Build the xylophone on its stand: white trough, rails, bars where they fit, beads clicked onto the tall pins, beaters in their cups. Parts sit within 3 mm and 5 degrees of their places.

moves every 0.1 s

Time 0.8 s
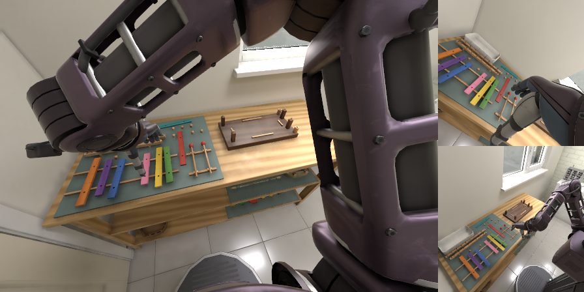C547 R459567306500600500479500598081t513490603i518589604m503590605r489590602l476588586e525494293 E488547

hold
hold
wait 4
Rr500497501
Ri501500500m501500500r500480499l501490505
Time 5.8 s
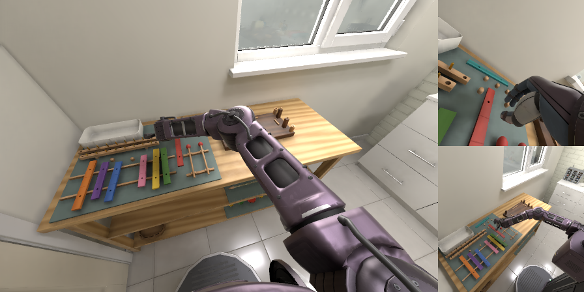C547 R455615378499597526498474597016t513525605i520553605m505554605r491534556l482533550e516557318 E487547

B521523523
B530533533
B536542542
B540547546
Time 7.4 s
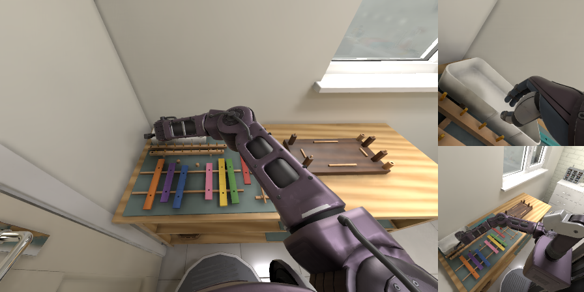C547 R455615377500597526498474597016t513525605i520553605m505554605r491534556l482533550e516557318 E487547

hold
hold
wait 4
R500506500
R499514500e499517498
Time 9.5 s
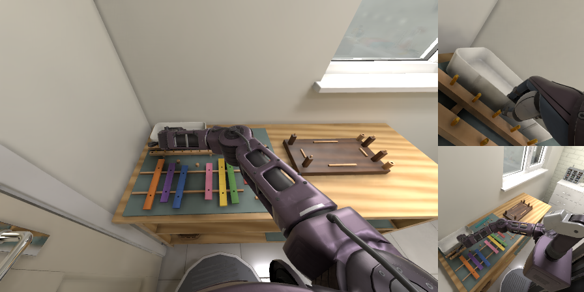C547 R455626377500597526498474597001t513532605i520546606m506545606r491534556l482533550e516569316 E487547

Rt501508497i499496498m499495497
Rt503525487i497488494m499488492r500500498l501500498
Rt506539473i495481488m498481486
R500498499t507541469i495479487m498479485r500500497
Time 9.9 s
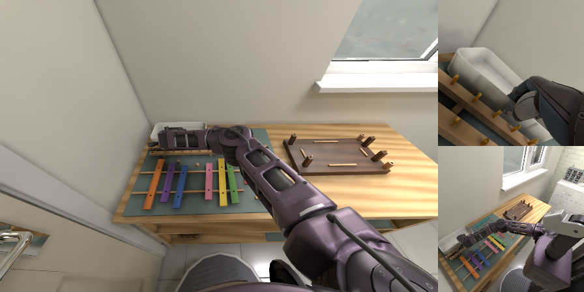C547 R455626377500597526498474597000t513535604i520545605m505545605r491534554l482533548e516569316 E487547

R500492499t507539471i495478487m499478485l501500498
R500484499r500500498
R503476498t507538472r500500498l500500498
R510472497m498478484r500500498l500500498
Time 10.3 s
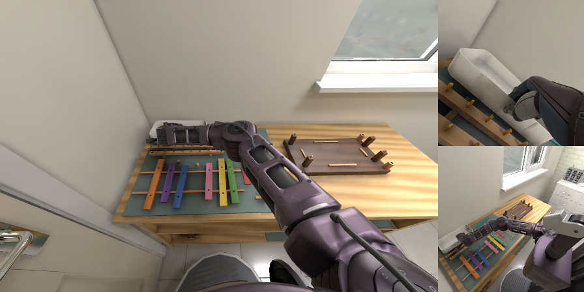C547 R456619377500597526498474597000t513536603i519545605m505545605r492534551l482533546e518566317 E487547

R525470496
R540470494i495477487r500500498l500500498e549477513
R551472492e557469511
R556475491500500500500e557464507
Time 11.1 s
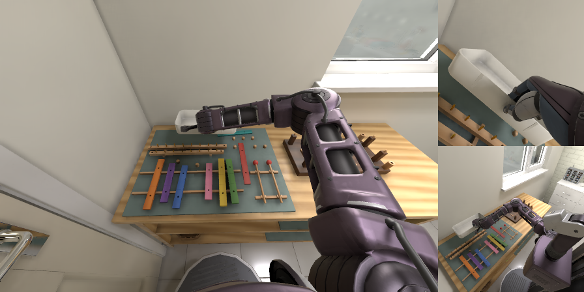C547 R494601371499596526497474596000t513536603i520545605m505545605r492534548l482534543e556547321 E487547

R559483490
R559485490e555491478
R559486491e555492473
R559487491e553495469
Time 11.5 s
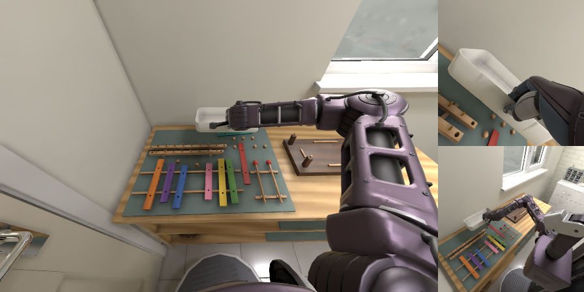C547 R517595368499597526498474596000t513536603i520545605m505545605r492534548l482534543e579544313 E487547

R559488490e550497465
R559489490e549504461
R556490491
R553493492
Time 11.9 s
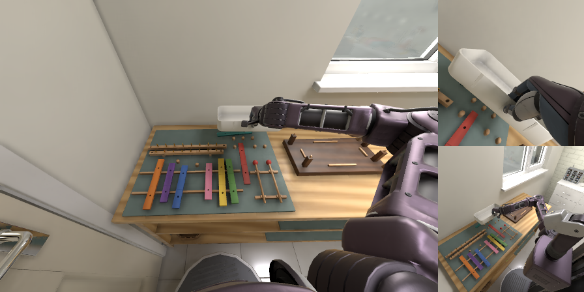C547 R540591365499597526498474597000t513536603i520545605m505545605r492534548l482534543e598545298 E487547

R545497493t506537473r500501499l500501499
R535500494
R522503496
R512505497
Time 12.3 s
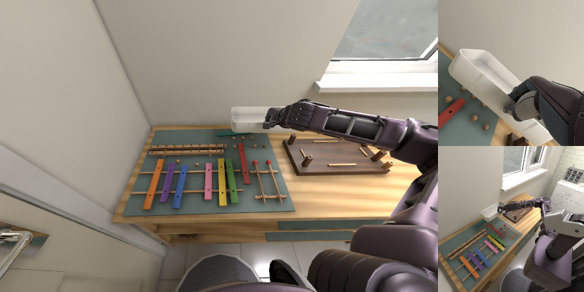C547 R553592363499597526497474597000t513536603i520545605m505545605r492535547l481535542e607548287 E487547

R505504499
hold
hold
hold
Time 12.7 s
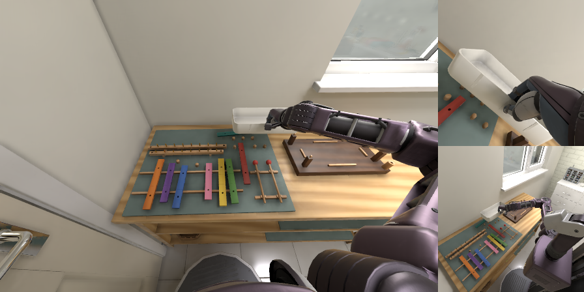C547 R554593363499597526498474597000t513536603i520545605m505545605r492535547l481535542e607548286 E487547

B499498500
B496491500
B491482500
B487472500
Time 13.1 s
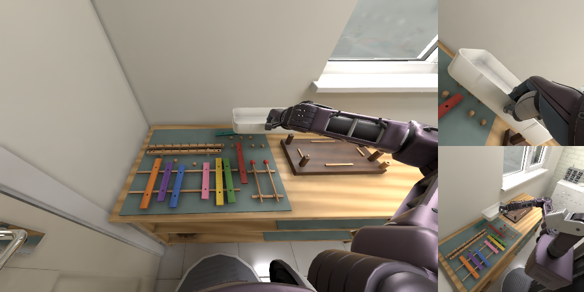C547 R555593363500597526498474597000t513536603i520545605m505545605r492535547l481535542e607548286 E487547

B482462500
R500499498 B479454500
B476448500
B474444500
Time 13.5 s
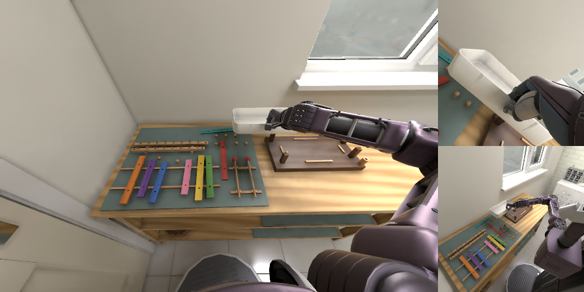C547 R554593363499597526498474597000t513536603i520545605m505545605r492535547l481535542e605548287 E487547

B472440500
Rt506537474i494477486m498477483r500501500 B471438499
B470437499
B471440500
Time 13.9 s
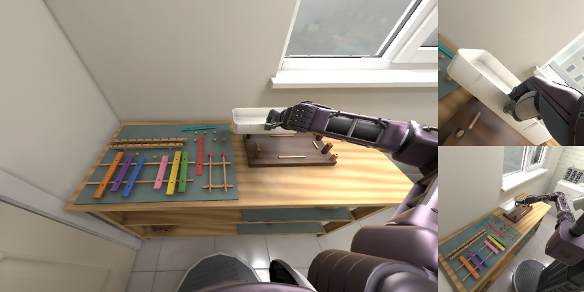C547 R554593363499597526498474597000t513536603i520545605m505545605r492536547l481535542e604548287 E487547

B474444500
B476448500
B479454500
B482462500
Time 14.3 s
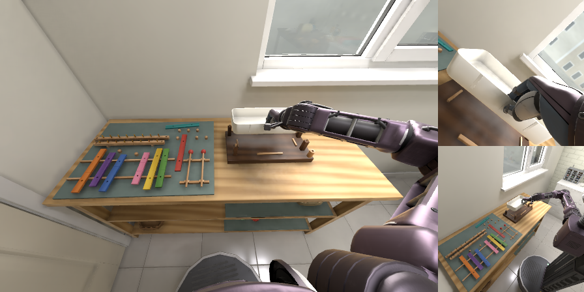C547 R553593363499597526498474597000t513536603i520545605m505545605r492536547l481535542e604548287 E487547

B487471500
B491480500
B496491500
hold
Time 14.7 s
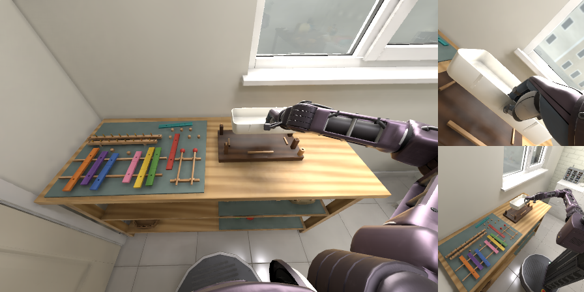C547 R553593363499597526498474597000t513536603i520545605m505545605r492536547l481535542e606548287 E487547

hold
hold
hold
hold
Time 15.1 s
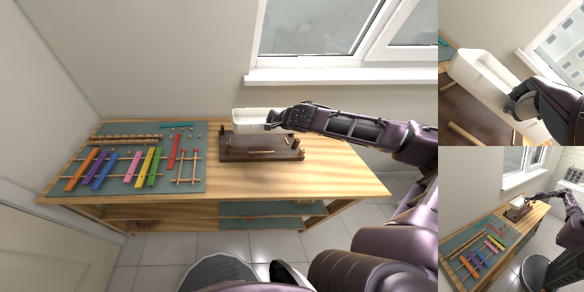C547 R554593363499597526498474597000t513536603i520545605m505545605r492536547l481535542e607548286 E487547

hold
hold
R499494499
R500491499
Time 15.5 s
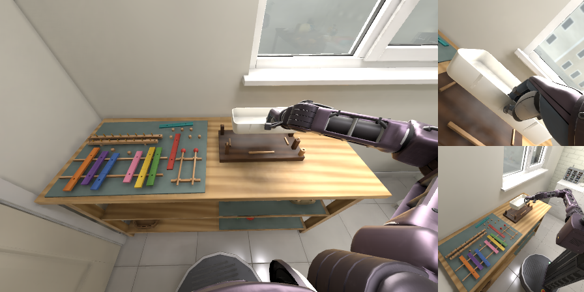C547 R554592363499597526498474597000t513536603i520545605m505545605r492536547l481535542e607548286 E487547

R500502498
R500519498
R500536498
R501543499
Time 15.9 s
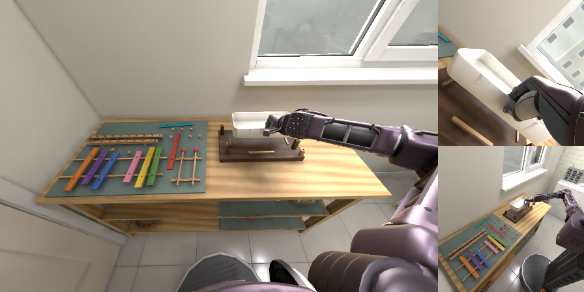C547 R554600362499597525498474597000t513536603i520545605m505545605r492536547l481535542e607550286 E487547

R500541498
R499533498
R499522498
R500514499
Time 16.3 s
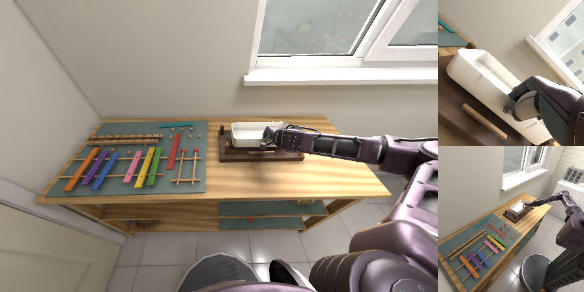C547 R554613362499597526498474597000t513536603i520545605m505545605r492536547l481535542e606554288 E487547

hold
hold
Rt505536475i494477486m498477482
hold
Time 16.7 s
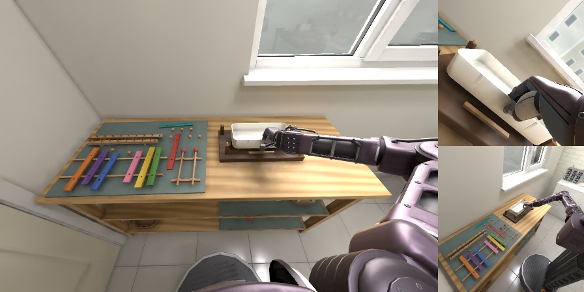C547 R554614362499597526498474597000t513536603i520545605m505544605r492536547l481535542e606555288 E487547

hold
hold
hold
R498505499
R498511499501499500500
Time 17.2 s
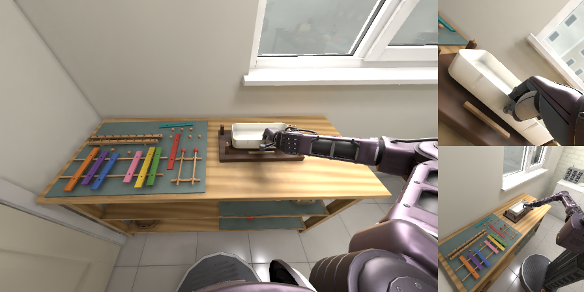C547 R554615362499597526498474597000t513536603i520545605m505544605r492536547l481535542e606555289 E487547

R498514500
R499512501502499500500e498502503
R499509500504500500500
R499506498505500500500
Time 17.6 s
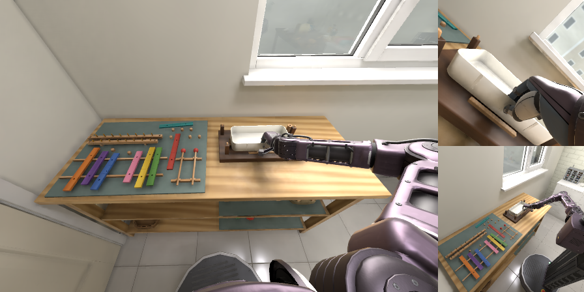C547 R554620362499596529497471596000t512536603i519544605m505544605r492536547l481535542e605556290 E487547

R499504497505500500500
R500503498504500500500
hold
hold
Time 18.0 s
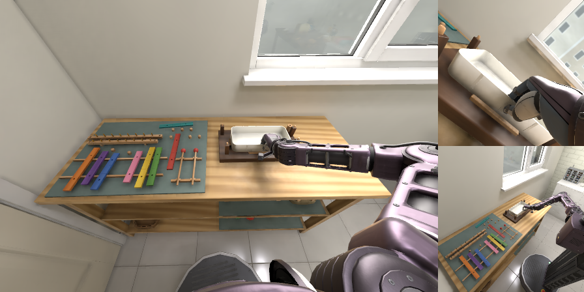C547 R554621362499594533497467594000t513536603i519545605m505544605r492536547l481535542e605558289 E487547

R499500499
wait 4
Rt502520490i497487494m499487492
Rt500499500i500499500m500499500
Rt500498500i501502500m500502500
Rt500497500i501504500m500504500
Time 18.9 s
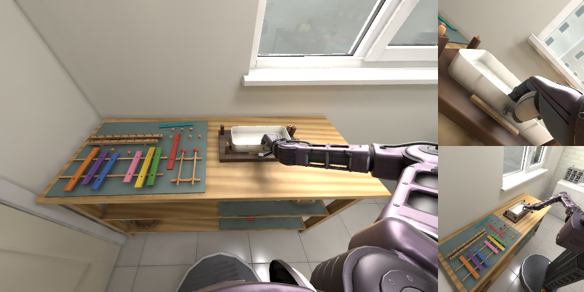C547 R554621362499594533497467594001t512533604i520547605m505546606r492536547l481535542e605558289 E487547

Rt500490500i501510499m500510499r500500501l500500501
Rt500486500i501514499m500513499r500497503l501498504
Rt500489501i500509500m500509500r500499504l500499503
Rt500495501i500503501r500499503l501498505
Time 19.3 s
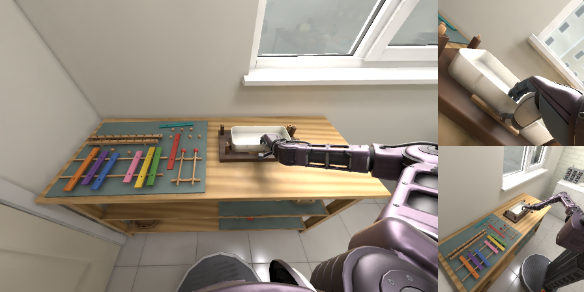C547 R554621362499594533497467594025t512521604i520559605m505558605r492534550l482534546e605558289 E487547

Rr500501504
Ri500499500l500499503
Rm500499500
Rr500500502l500500501
R499495498
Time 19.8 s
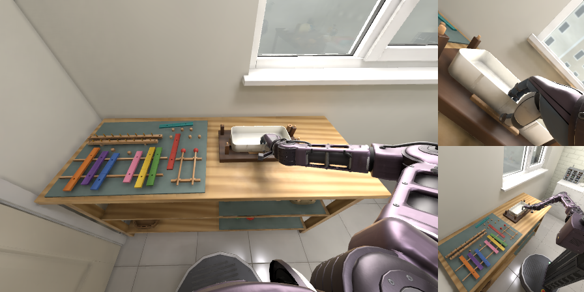C547 R554621362499594533497467594025t512520605i520558605m505558605r492535554l482533549e605558289 E487547

R500488496l501500501
R495481494r500499501
R486477494499500500500
R471478497497500500500
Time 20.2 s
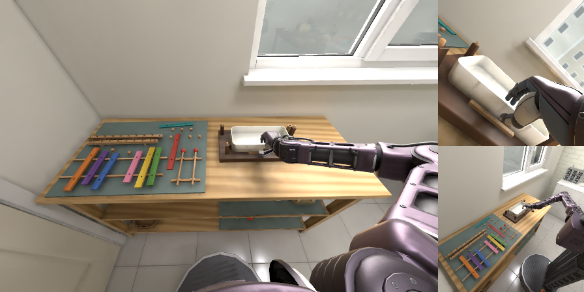C547 R552615360499594533497467594024t512520605i520558605m505557605r492534555l482533550e606556288 E487547

R455479501496500500500
R443483503495500500500e466490541
R438486505494500499500e459489544
R437490506494500499500e453489542
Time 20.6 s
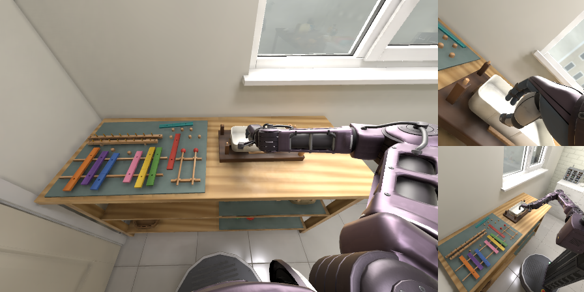C547 R533608361499596527497473596024t512520605i520558605m505557605r492534555l483533550e595552302 E487547

R437492506494500500500e448491539
R438493506495500500500
R438494507495500500500e444490529
R438497506494500500500e438483525
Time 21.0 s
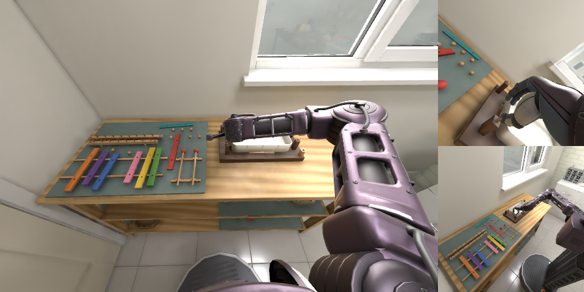C547 R509606363499598519497481598024t512520605i520558605m505557605r492534555l483533550e574550316 E487547

R437498507494500500500e435480520
R438498508495500500500e438488514
R439500508495500499500e439499509
R439502507495500500500e438506505
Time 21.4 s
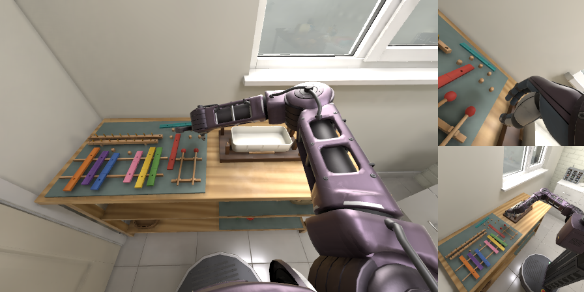C547 R485606367500599511497489599024t512520605i520558605m505557605r492534555l483533550e549544322 E487547

R438505507495500500500
R440509507495500500500
R444512507495500500500
R452515506496500500500
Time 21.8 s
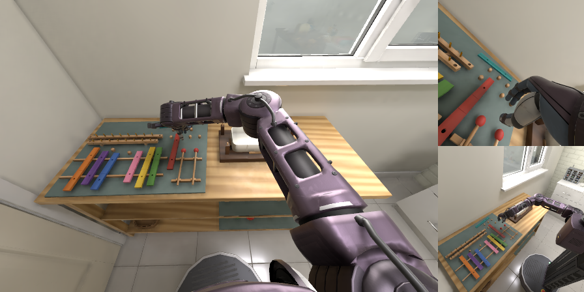C547 R462609369501600503497497600024t512520605i520558605m505557605r492534555l483533550e525550320 E487547

R463519504e456528486
R477519503499500500500e472528487
R489516501e484521492
R497510501e494512496
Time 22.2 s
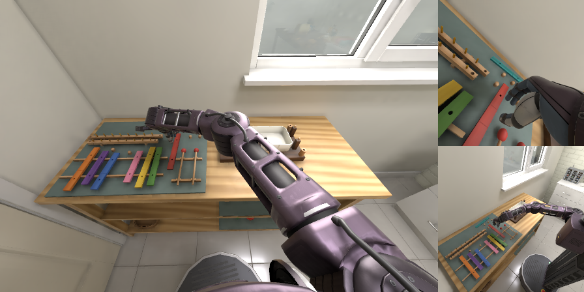C547 R451615371501600499497501600024t512520605i520558605m505557605r492534555l483533550e511560316 E487547

hold
hold
hold
hold
R500500499
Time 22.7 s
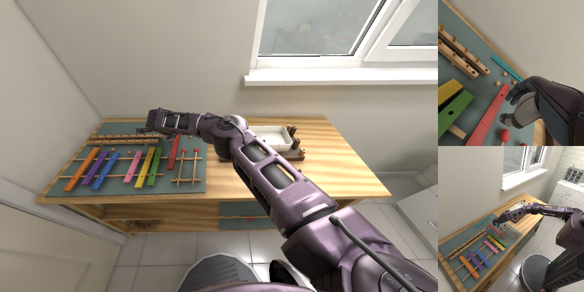C547 R451617371501600500497500600024t512520605i520558605m505557605r492534555l483533550e511561315 E487547

B501503500
B505510500
B511521500
B517533500
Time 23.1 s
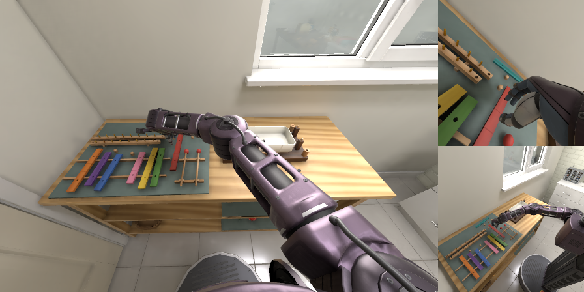C547 R450617371500600500497500600024t512520605i520558605m505557605r492534555l483533550e511561315 E487547

B523543500
B527550500
B530556499
B531559499
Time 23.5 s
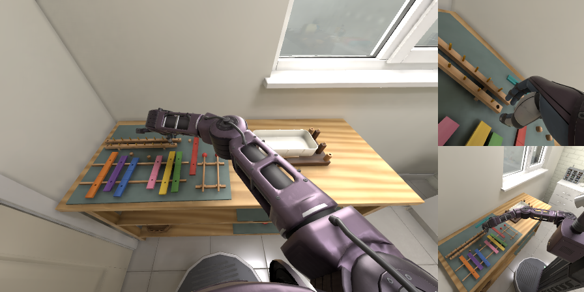C547 R450617371500600500497500600024t512520605i520558605m505557605r492534555l483533550e514561314 E487547

B531561500
B530559500
B528555500
B526549500
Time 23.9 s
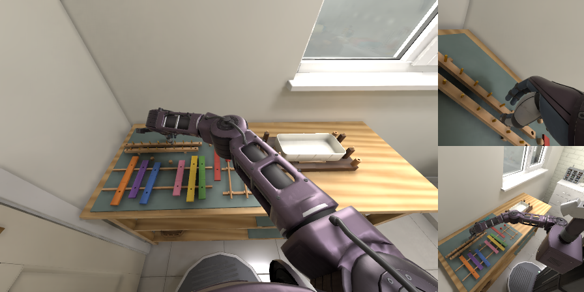C547 R451617371501600500497500600024t512520605i520558605m505557605r492534555l483533550e514561315 E487547

B521540500
B516530500
B510519500
hold
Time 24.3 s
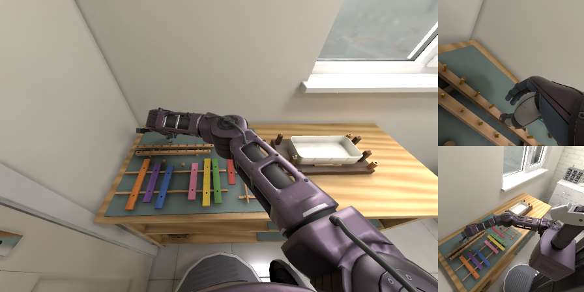C547 R451617371501600500497500600024t512520605i520558605m505557605r492534555l483533550e512561315 E487547

hold
hold
hold
hold
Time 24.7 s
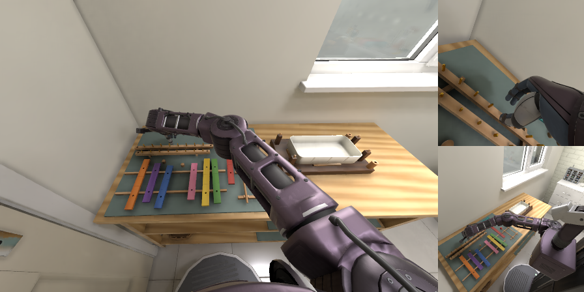C547 R450617371501600500497500600024t512520605i520558605m505557605r492534555l483533550e511561315 E487547

hold
hold
hold
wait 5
R499507498t500502499
